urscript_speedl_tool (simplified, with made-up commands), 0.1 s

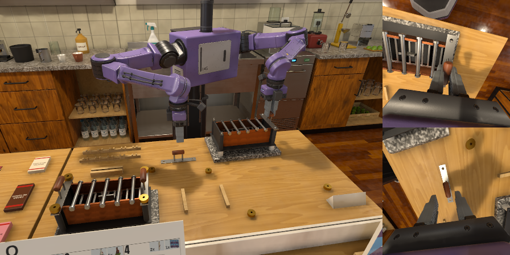R -47 514 837, 1 100 1, 11 0 -99, 40. L 337 469 954, 1 100 1, 98 -1 18, 16. Base. Camera 636, 0 49 87, 100 0 0

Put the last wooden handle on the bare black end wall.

right: speedl(in_tool([-0.004, -0.002, 0.024, -0.03, 0.01, -0.04]), a=5)
right: rq_move(147)
left: speedl(in_tool([0.000, 0.000, 0.000, 0.00, 0.00, 0.00]), a=5)
left: rq_move(254)
set_base([0.000, 0.000, 0.00])
